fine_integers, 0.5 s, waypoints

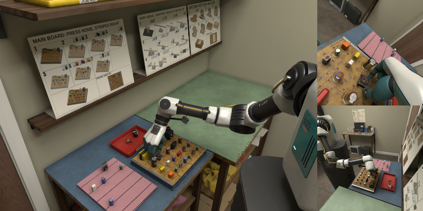R 430 -377 17, 0 0 -100, 42 91 0, 13, tips 15 27 125, 15 67 126, 6 44 74, -10 40 66, -21 39 60. Base. Camera 303 387 735, 13 -85 -52, -99 -16 1
43030,-37681,1666,-6816,-30645,-4,1332,1475,2716,12512,1500,6735,12628,617,4361,7402,-969,4004,6575,-2118,3920,5969,0,0,0

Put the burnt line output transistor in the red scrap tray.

43030,-37681,3666,-6829,-30660,40,0,1568,4137,12130,1698,5203,12155,622,4379,6945,-966,4003,6108,-2023,3923,5627,-14,-23,5
